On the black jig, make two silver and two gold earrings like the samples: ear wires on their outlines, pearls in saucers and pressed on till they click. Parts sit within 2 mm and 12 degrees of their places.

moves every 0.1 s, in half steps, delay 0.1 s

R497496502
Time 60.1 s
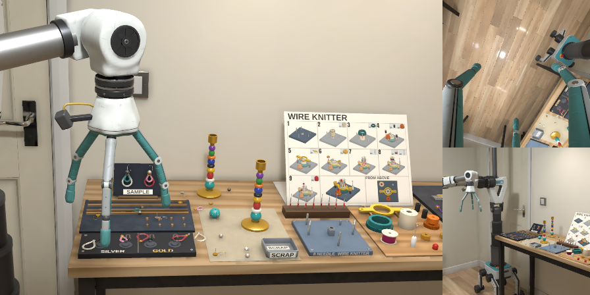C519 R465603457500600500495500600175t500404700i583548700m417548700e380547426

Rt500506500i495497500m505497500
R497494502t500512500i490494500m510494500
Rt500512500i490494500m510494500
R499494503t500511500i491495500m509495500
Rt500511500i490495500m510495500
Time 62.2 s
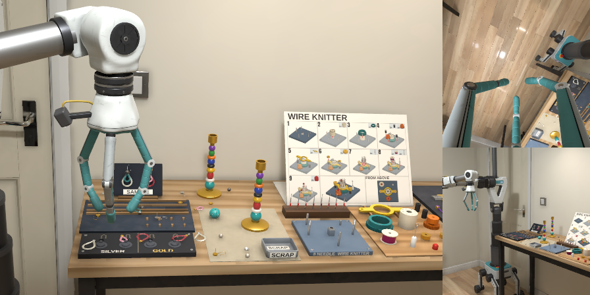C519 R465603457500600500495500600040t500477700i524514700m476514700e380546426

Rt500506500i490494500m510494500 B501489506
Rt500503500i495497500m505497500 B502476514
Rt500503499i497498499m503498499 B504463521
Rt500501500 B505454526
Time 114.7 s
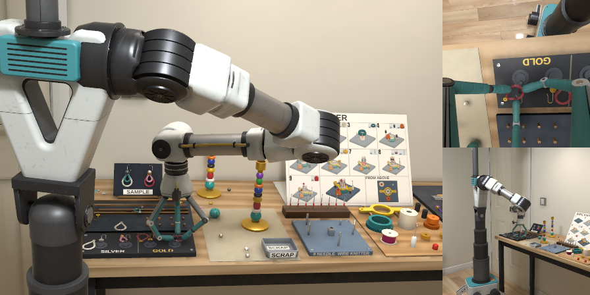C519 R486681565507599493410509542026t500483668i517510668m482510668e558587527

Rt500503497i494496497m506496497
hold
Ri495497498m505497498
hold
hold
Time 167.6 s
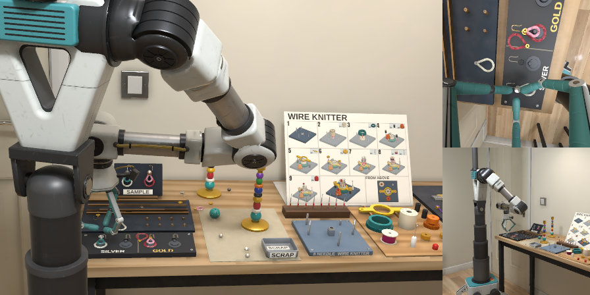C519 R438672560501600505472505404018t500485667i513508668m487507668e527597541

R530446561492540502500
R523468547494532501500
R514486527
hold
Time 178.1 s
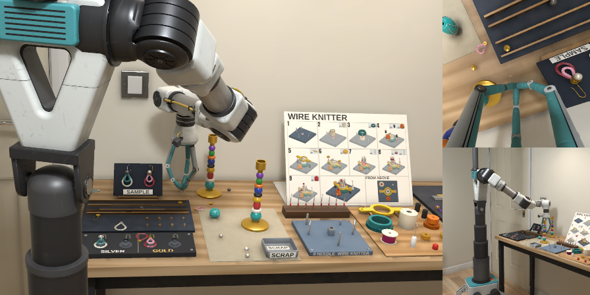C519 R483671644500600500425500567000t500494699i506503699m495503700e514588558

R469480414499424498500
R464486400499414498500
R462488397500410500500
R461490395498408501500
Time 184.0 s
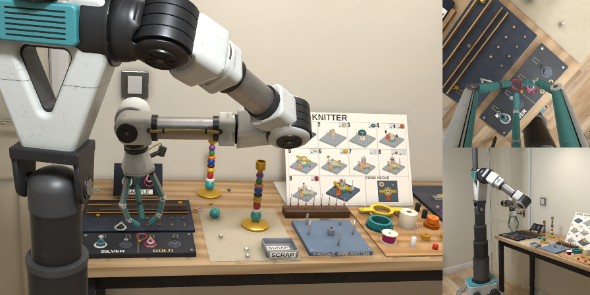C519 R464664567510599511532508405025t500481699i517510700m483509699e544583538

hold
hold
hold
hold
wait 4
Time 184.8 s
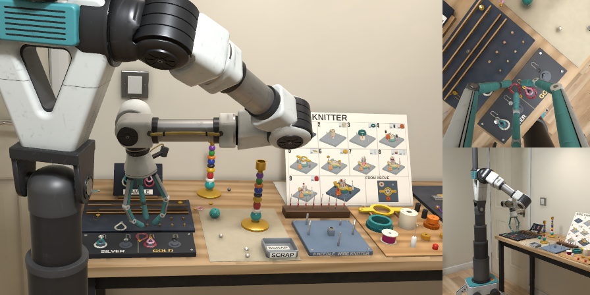C519 R465665568512599513531509405025t500481699i517510700m483509699e544583538

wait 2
R497514502
R496530505
R496540505
R496538505
R497526502
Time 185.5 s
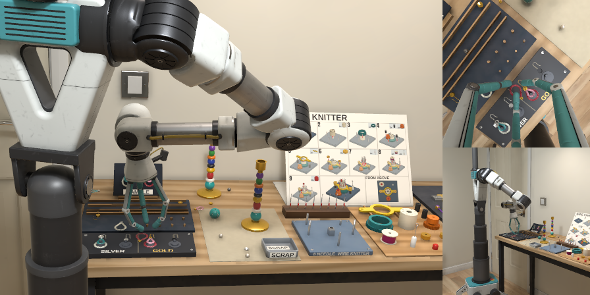C519 R465668569512599513531508405025t500481699i517510700m483509699e544584537

R497512502
R490504506
R481500511
R473498516
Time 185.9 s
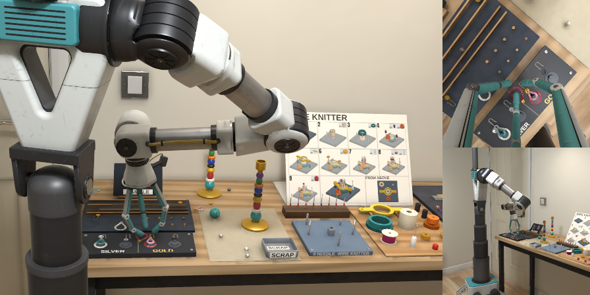C519 R465672569512599513531508405025t500481699i517510700m483509699e543585537

R471498517
R478498513
R486496508
R494484501
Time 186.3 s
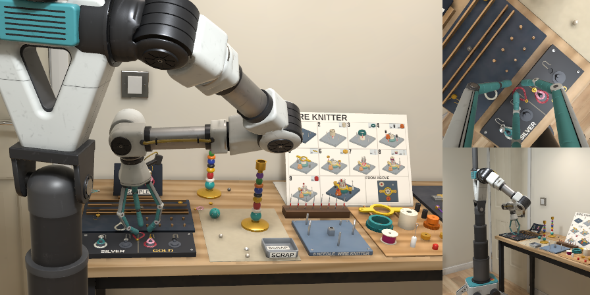C519 R461672572512599513531508405025t500481699i517510700m484509699e539587540

R496472498
R495464496
R495462496
R495470496
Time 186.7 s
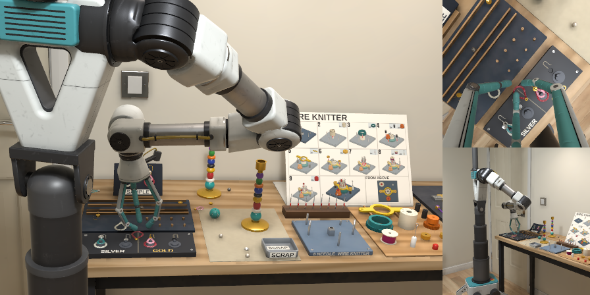C519 R460669572512598513531509405025t500481699i517510700m484509699e539586541

hold
hold
hold
hold
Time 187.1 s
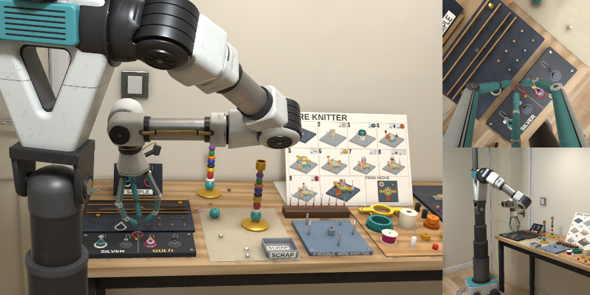C519 R460665572512598513531509405025t500481699i517510700m484509699e539585542

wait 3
R496484498
R496472498500504500500t500502500i498499500m502499500
R489468502502520503500t500504500i496497500m504498500
R484474508503540505500t500504500i496497500m504498500
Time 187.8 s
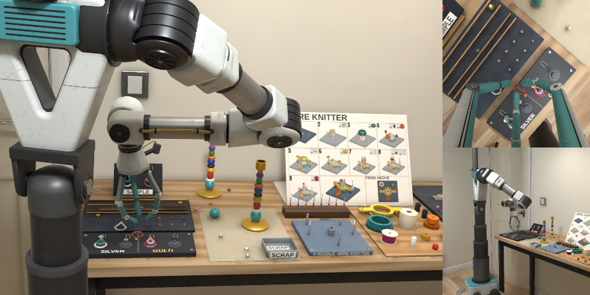C519 R460664572512599513531509405024t500482699i516509700m484509699e540584542

R473484514505566509500t500504500i496498500m504498500
R466492521505586513500i497499499m503498499
R462496523506598515500t500504499i494497498m505497498
R459498525506604515500t500501500i499499500m501499500
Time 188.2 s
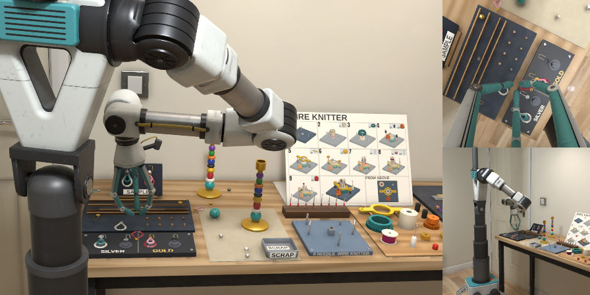C519 R457661574511599511502511401013t500487699i511507699m489507699e537587542

R460500526506608515500t500503499i496498499m504498499
R459500525505610513500t500499501i502501501m499501501
R460502526505610513500t500502499i497498499m503498499
R460500526505610513500t500499501i502501501m498501501
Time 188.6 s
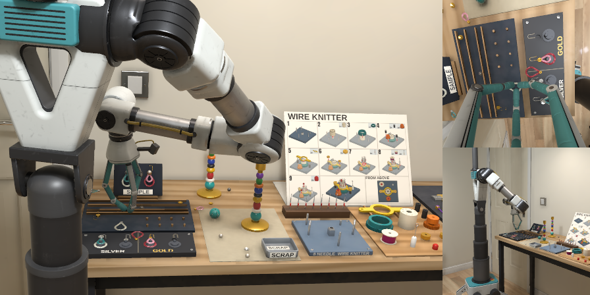C519 R451661578508599509447512416007t500489699i508505698m492505698e530595540

R460500526504610511500m498501501
R461500524503610512500e451534492
R461502524502608511500e456524501
R459500525502608511500e462512511
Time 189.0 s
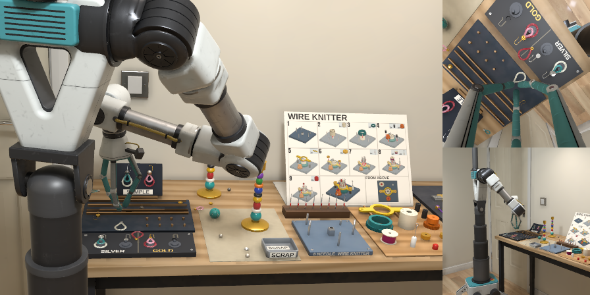C519 R444661582506600506408508461010t500488700i510505699m490506699e521603538

R459502525501610509500e462510514
R460500526501610509500e467502519
R460500526500610507500e463506515
R460500526500610507500e467500519
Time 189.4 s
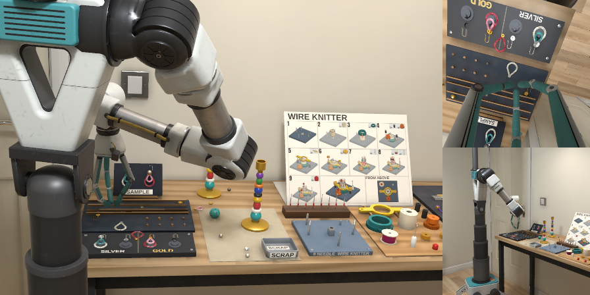C519 R438662586504600504402503519010t500488700i510505699m490506699e514605540

R459500525500610507500e460508510
R459500525499610505500e462508511
R462504523499604505500e463508508
R466510521498594504500e462512502
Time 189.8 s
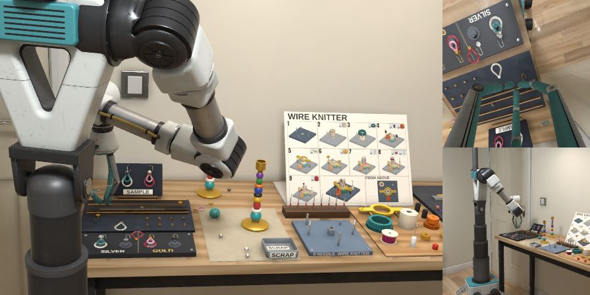C519 R432662590502600501430500571010t500488700i510505699m490506699e508606543

R474522515499570503500
R483532510499544503500
R490528503501522502500
R496516500500510500500
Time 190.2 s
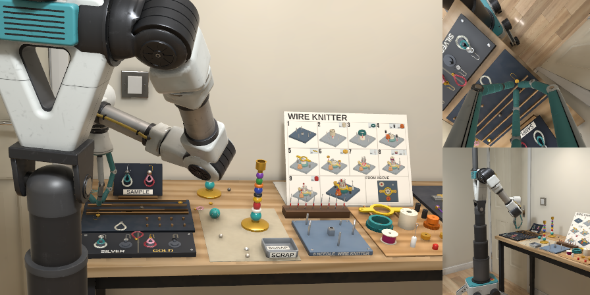C519 R427666593500600500467500594010t500488700i510505699m490506699e502608542

R497506499
hold
hold
hold
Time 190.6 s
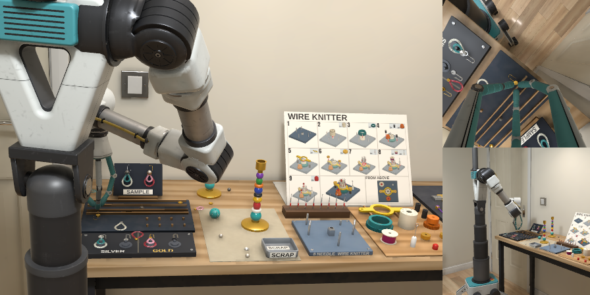C519 R427667593500600499469500595010t500488700i510505699m490506699e501609542

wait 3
R501508497
R503518498
R503526498
R502526499
R499518498
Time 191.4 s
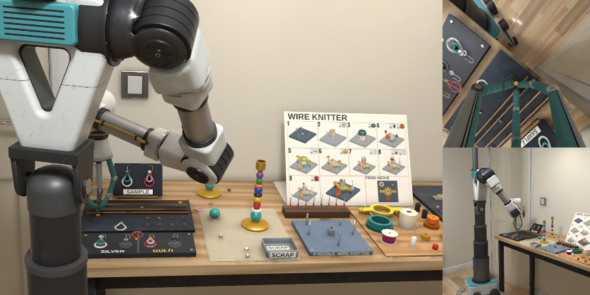C519 R428670593500600499469501595010t500488700i510505699m490506699e501609541

hold
hold
Rt500503500i498499500m502499500
Rt500505500i496498500m504498500
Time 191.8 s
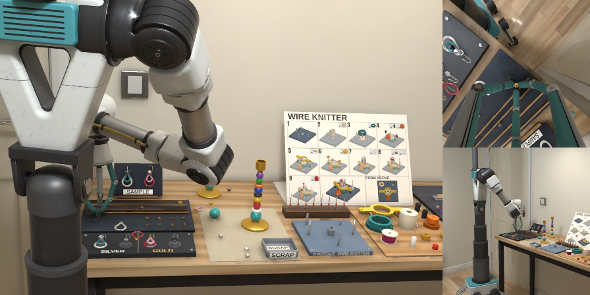C519 R428672593500600499469501595010t500488700i510505699m490506699e501609540

Rt500505500
Rt500505500i496498500m504498500
Rt500505500i496498500m504498500
Ri496498500m504497500
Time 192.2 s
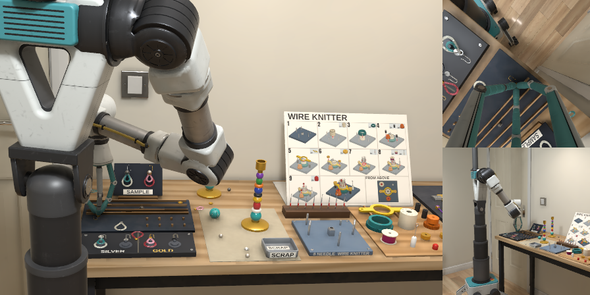C519 R428672593500600499469500595001t500494700i506504699m494504699e501609540

Rt500501499i499499499m501499499
hold
hold
Rm502500499
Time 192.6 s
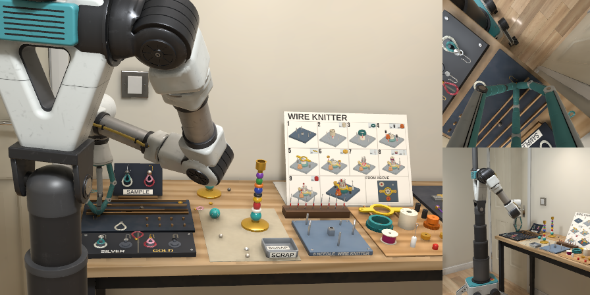C519 R428672593500600499469500595000t500495700i506503699m494503700e501609540

hold
R499496498
R497484499
R501470497502496499500
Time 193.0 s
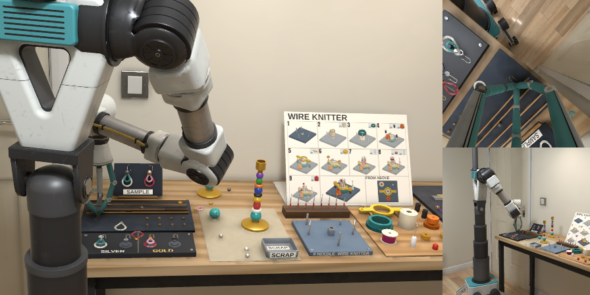C519 R428672593500600499469500595000t500495699i506503699m495504699e502609540

R510464494502478499500m501499500
R526466485500456500500i498500500
R541476475500430500500
R553484468500410500500
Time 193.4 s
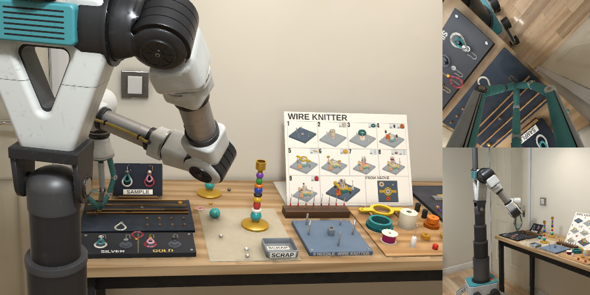C519 R429668593500600500461500592000t500495699i506503699m494504700e504608542

R559490467500398500500i498499499m502499499
R563492465498392501500
R563494465498390501500
R564494462498390501500
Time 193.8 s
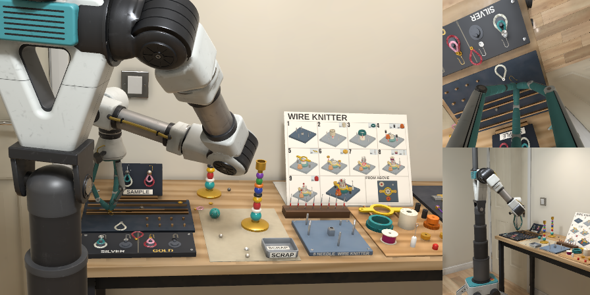C519 R438666588500600501421500561000t500495699i505504699m494504699e517602542

R564494462500390500500e587440497
R564494462499390498500
R565494464499388498500
R563496465499388498500
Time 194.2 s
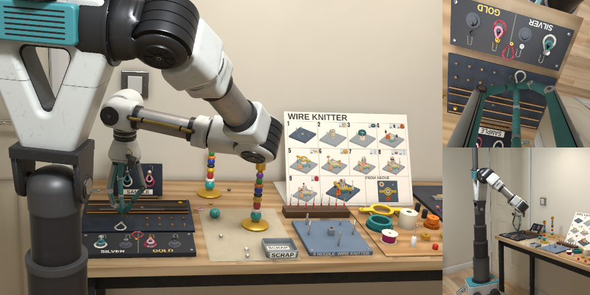C519 R449665583500600500400500506000t500495699i505504699m494504699e531593542

R565496464498390501500
R565496464498390501500
R565496464498390501500
R562498463500388500500
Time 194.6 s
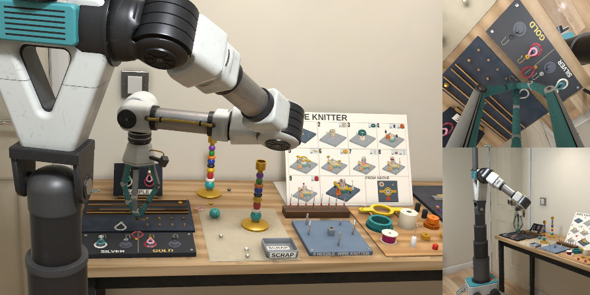C519 R459665577500600500414500448000t500495699i505504699m494504699e542584539

R562498463500388500500
R563498465500390500500i499498499
R563498465500390500500
R563498465500390500500
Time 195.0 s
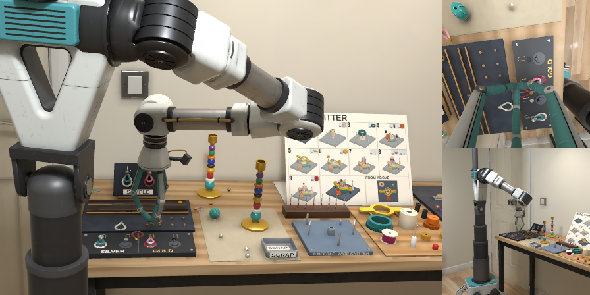C519 R469665572500600500459500409000t500495699i505503699m494504699e551576535

R560500464500394500500i498500499
R555504467500402500500
R540518474500426500500
R526530485500452500500
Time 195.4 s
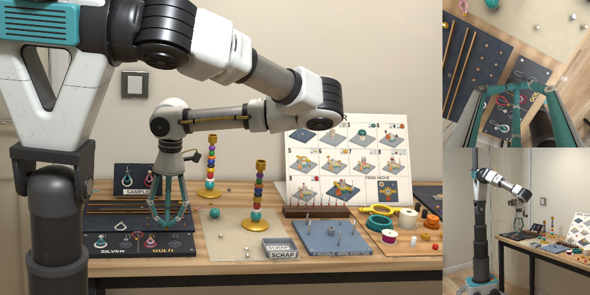C519 R479665567500600500515500401000t500495699i505503699m495504699e559568529

R513530490500474500500
hold
hold
hold
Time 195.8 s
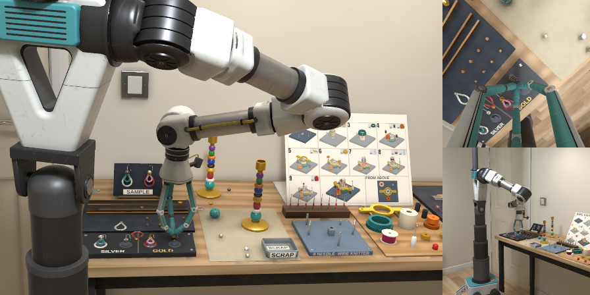C519 R483669565500600500536500407000t500495699i505504699m495504699e560567527

hold
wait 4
R498500501502498499500i499499500
R499504503502496499500
R499508503
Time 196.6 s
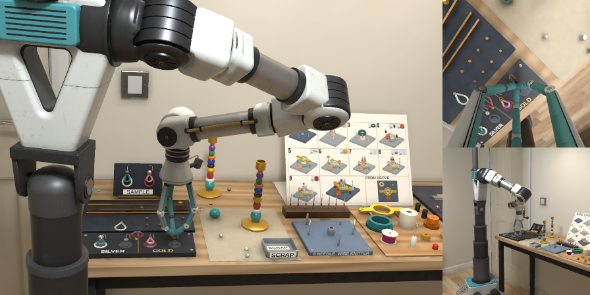C519 R483670565500600500537500407000t500495699i506504699m495504699e560568527

R498510501i498499499
R499508498500498500500
hold
hold
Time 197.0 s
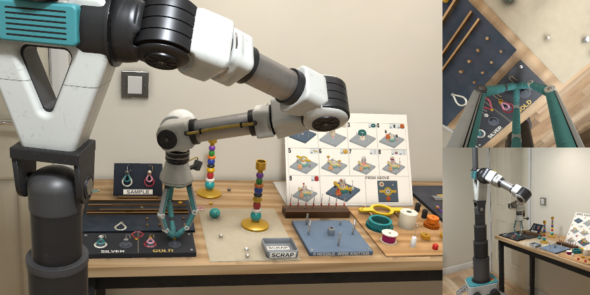C519 R483672565500600500538500408000t500495699i506503699m495504699e560568527

hold
R497498499
hold
hold
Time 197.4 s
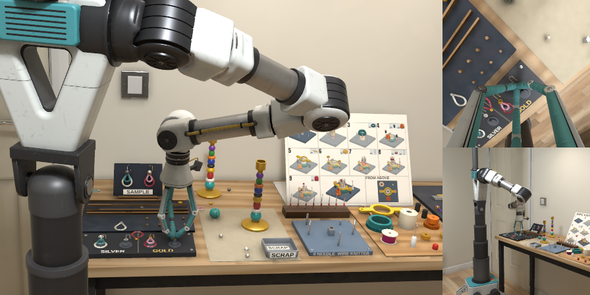C519 R483672565500600500538500408000t500495699i506503699m495504699e560568527

Rt500501500i499500500m501500500
Rt500499500i501500500m499500500
Rt500498500i501501500m499501500
Rt500497500i502501500m498501500
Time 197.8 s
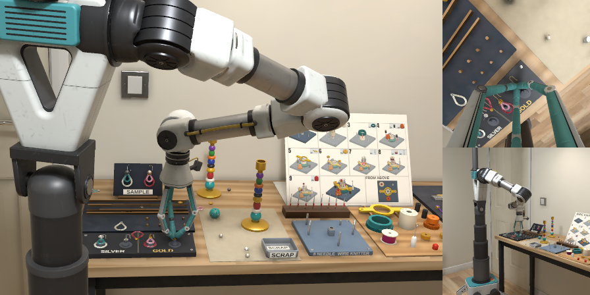C519 R483672565500600500538500408000t500495699i506504699m494504700e560568527

Rt500497500i503501500m498501500
Rt500495500i503502500m497502500
Ri502501500
Rm498501500
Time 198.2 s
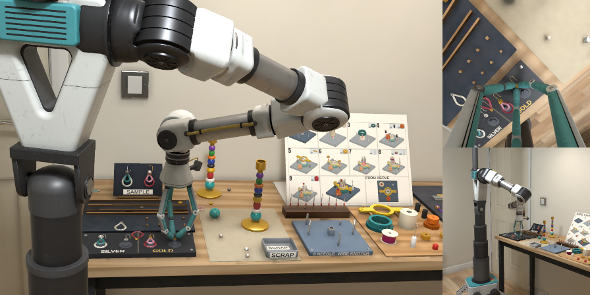C519 R483672565500600500538500408008t500490699i509505699m491506699e560568527

Rm499500500
R499496498i501500500
R499484498
R495470499500498500500t500498500i502501500m498501500e508480502
R478456494500488500500
R456452489500474500500
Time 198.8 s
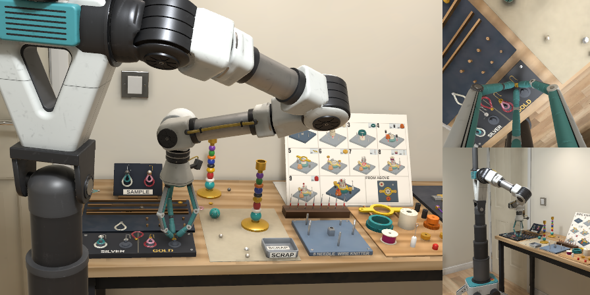C519 R483670565500600500539500408011t500488699i511506699m490506700e560567527

R427460483500454500500
R404470480499438498500
R392484479499430498500
R393498477500432500500
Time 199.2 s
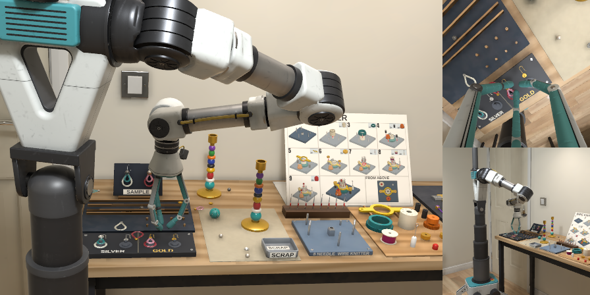C519 R474664563500600500556500417014t500486699i512506699m488507700e557567534

R417516482500448500500
R448530487500466500500
R474528492500482500500
hold
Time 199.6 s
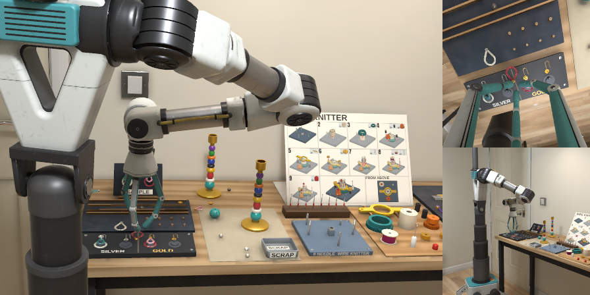C519 R460665561500600500579500439014t500486699i512506699m488507700e547572544

hold
hold
hold
R497498499
hold
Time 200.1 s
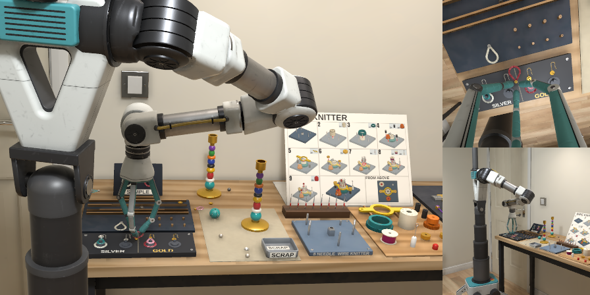C519 R459668560500600500581500441014t500486699i512506699m488507700e546573544

hold
R496508498
R496520498
R498528497
R499528498
R499520498
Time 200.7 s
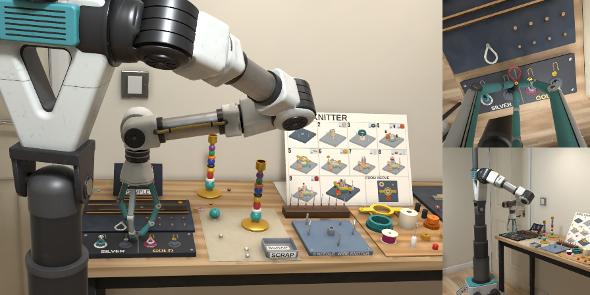C519 R459671560500600500581500441014t500486699i512506699m488507700e545574544

hold
hold
Rt500502500i498499500m502498500
Rt500505500i496498500m504497500
hold
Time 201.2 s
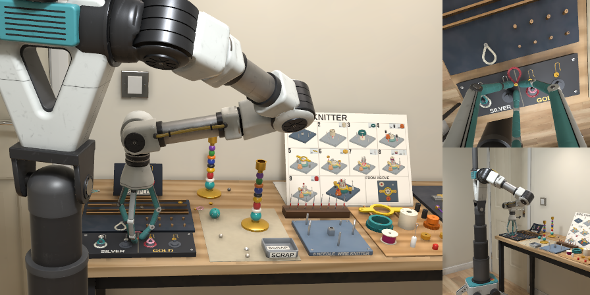C519 R459673560500600500581500441014t500487699i511506699m488507699e545575544

Rt500505500i496498500m504498500
Rt500505500i496498500m504498500
Rt500505500m504498500
Rt500499500i501500500m504498500
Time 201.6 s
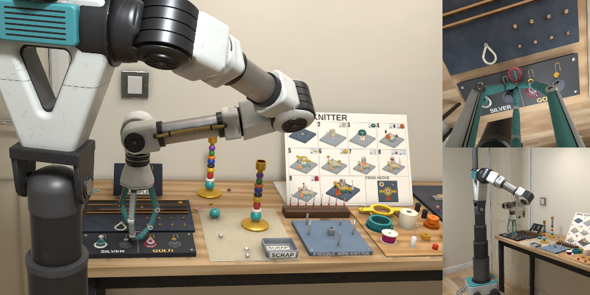C519 R459673560500600500581500441002t500493700i507505700m494504699e545575544

Rt500503499i498498499m502499499
Rt500506498i493495497m506496497
Rt500507498
hold
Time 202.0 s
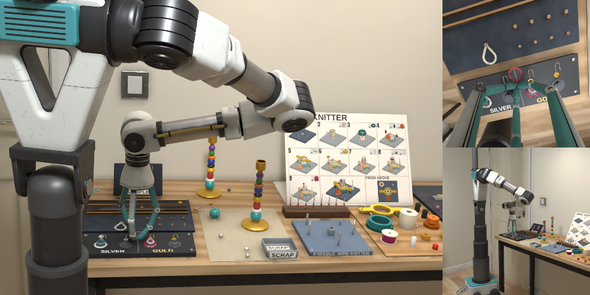C519 R459673560500600500581500441000t500493700i506505699m495503699e545575544

hold
R498486497
R499472498500504500500
R510462501500520500500t500505498
